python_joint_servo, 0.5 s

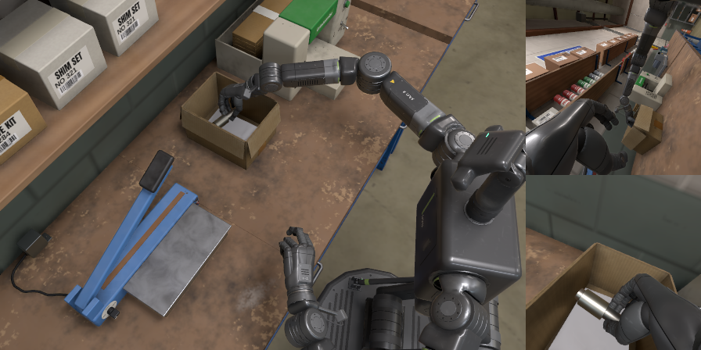R joints 96 46 -104 60 85 -41 48, 690 -365 105, 16 29 -94, 93 -36 5, 14, tips 13 29 124, 17 59 125, 3 57 125, -13 56 119, -28 55 109. L joints 47 67 -41 124 134 -30 -77, 406 107 235, 48 -64 -59, 13 72 -68, 44, tips 15 -17 124, 23 -76 126, 6 -76 125, -10 -40 66, -21 -39 60. Torso joints 320. Camera 399 576 1294, 9 -52 -85, -98 -20 2
right.servo_j([1.682, 0.802, -1.817, 1.051, 1.482, -0.709, 0.830])
right.gripper.move(0.014)
right.move_thumb(0.013, 0.029, 0.124)
right.move_index(0.017, 0.059, 0.125)
right.move_middle(0.003, 0.057, 0.125)
right.move_ring(-0.013, 0.056, 0.119)
right.move_little(-0.028, 0.055, 0.109)
left.servo_j([0.820, 1.167, -0.709, 2.163, 2.334, -0.520, -1.341])
left.gripper.move(0.044)
left.move_thumb(0.015, -0.017, 0.124)
left.move_index(0.023, -0.076, 0.126)
left.move_middle(0.006, -0.076, 0.125)
left.move_ring(-0.010, -0.040, 0.066)
left.move_little(-0.021, -0.039, 0.060)
torso.move(0.320)

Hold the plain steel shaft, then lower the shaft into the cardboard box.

right.servo_j([1.605, 0.752, -1.873, 1.014, 1.383, -0.651, 0.891])
right.gripper.move(0.000)
right.move_thumb(0.017, 0.064, 0.109)
right.move_index(0.020, 0.038, 0.115)
right.move_middle(0.004, 0.049, 0.121)
right.move_ring(-0.012, 0.053, 0.118)
left.servo_j([0.809, 1.166, -0.707, 2.162, 2.336, -0.519, -1.352])
left.gripper.move(0.045)
left.move_ring(-0.010, -0.040, 0.065)
torso.move(0.322)
